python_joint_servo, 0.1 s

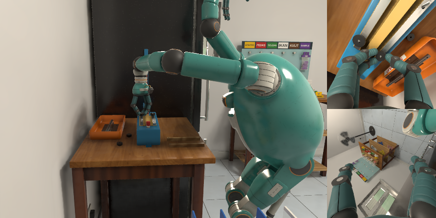R joints 160 -4 41 79 2 115 26, 119 -243 624, -49 -50 -71, 70 26 -66, 126, tips 0 -75 146, 12 74 147, -12 74 147. L joints 122 38 -86 71 -77 85 107, 583 34 99, 0 0 -100, 66 76 0, 15, tips 0 17 145, 12 -16 146, -12 -15 146. Torso joints 393. Base. Camera 307 1211 381, 13 -97 -21, -99 -14 1
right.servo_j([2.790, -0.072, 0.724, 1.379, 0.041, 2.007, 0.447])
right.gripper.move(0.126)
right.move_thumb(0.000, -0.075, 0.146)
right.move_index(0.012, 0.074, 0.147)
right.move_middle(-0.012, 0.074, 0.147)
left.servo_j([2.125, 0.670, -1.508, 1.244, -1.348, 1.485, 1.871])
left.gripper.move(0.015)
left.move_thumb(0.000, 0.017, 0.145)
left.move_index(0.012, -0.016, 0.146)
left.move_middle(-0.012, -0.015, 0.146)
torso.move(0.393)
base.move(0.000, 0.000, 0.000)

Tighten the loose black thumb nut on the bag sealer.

left.servo_j([2.105, 0.663, -1.471, 1.233, -1.371, 1.512, 1.338])
left.gripper.move(0.001)
left.move_thumb(0.000, 0.004, 0.140)
left.move_index(0.012, -0.006, 0.142)
left.move_middle(-0.012, -0.007, 0.143)
